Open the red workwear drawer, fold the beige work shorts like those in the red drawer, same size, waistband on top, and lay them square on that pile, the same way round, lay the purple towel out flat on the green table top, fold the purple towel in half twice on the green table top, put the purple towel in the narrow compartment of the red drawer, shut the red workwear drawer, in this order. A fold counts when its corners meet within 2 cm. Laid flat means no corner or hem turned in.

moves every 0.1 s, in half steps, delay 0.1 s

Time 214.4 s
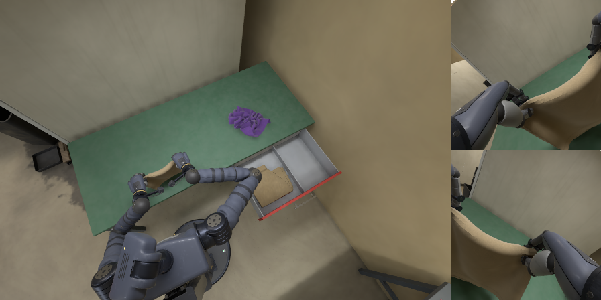C568 R431775343472593524449464578000t517550621i524563628m504553625r487550622l472552609e535761322 L390774316487593534551536422001t519458623i522439626m503443625r488448622l472447609e362796249

B489500549
L499498497 B488499555
R499498497 B487499561
B487499565
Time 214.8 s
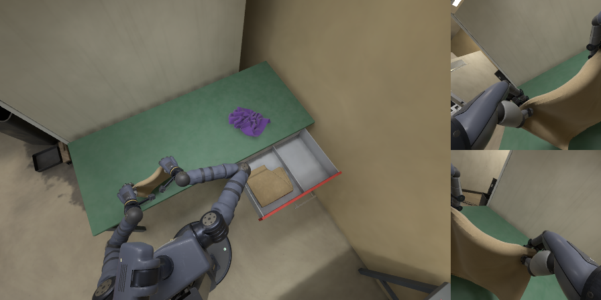C568 R413775334469593520437464569000t517550621i524563628m504553625r487550622l472552609e519761329 L377774301482593532563536431001t519458623i522439627m503443625r488448622l472447609e360796230

R498498499 B486499568
B484499573
L499498497 B483499577
B483499580
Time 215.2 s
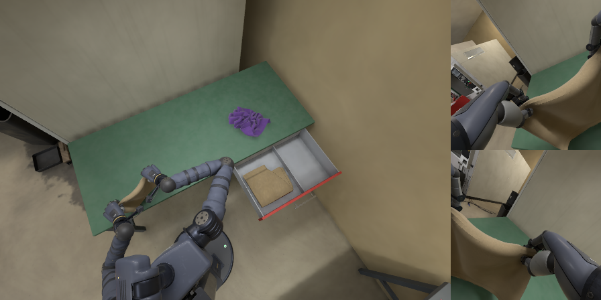C568 R392775318465593512424464554000t517550621i524564628m504553624r487550622l472552609e496761336 L364774278475593527576536446001t519458623i522439627m503443625r488448622l472447609e363796205

Lm502513494 B483499582
B482498584
B482498585
Ll501501500 B482498585
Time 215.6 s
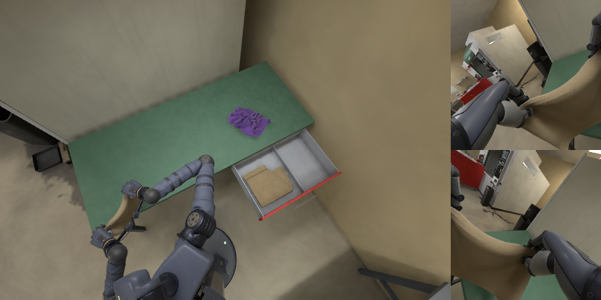C568 R372775293463593503413464533000t517550621i524564628m504553624r487550622l472552609e469761337 L355774247470593520587536467001t518458623i522439627m504443626r488448622l472447609e373796177

B482498584
R501498498 B482498584
B482498583
B482498582
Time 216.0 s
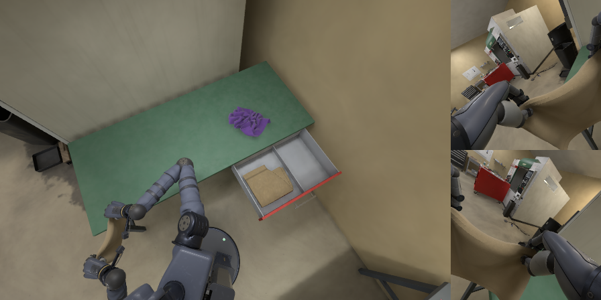C568 R360774264464593494407464510000t518550621i524564628m504552624r487550622l472552609e442761331 L354774216465593512593536490002t518458623i523439627m504443626r487448622l473448609e389796152

Lr500502499 B483498579
B484498576
B485499573
B485499569
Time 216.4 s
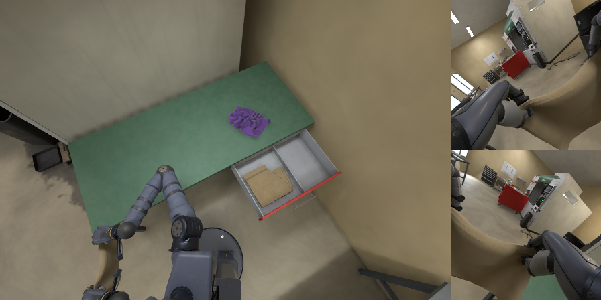C568 R355774236466593486407464489000t518550621i524564628m504552624r487550622l472552609e419761320 L361774187464593504593536512002t518458623i523439627m504443626r487448622l473448609e409796133

R501500503 B486499565
B487499561
B489499556
L499500502 B490499550
